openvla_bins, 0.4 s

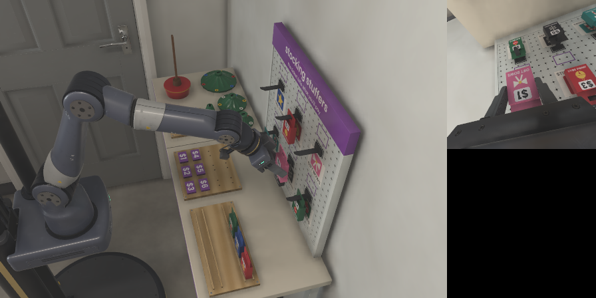R 154 45 1139, 65 44 62, -21 -68 70, 55. Base. Camera 1177, 0 -71 -71

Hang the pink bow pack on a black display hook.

134 127 127 129 122 128 122 128 128 128
